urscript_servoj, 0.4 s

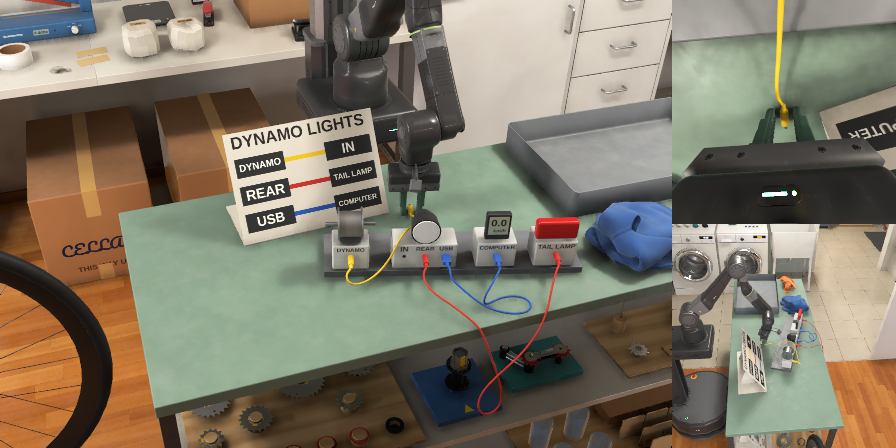R joints -2 51 92 4 43 16, 508 -37 13, -13 4 -99, -28 -96 -1, 25. Torso joints 491. Base. Camera 1861 -657 1041, -77 25 -59, 32 95 -1
servoj([-0.0376, 0.8985, 1.6133, 0.0707, 0.7577, 0.2709])
rq_move(196)
set_torso([0.491])
set_base([0.000, 0.000, 0.0000])

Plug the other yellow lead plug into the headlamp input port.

servoj([-0.0370, 0.8995, 1.6127, 0.0717, 0.7585, 0.2697])
rq_move(255)
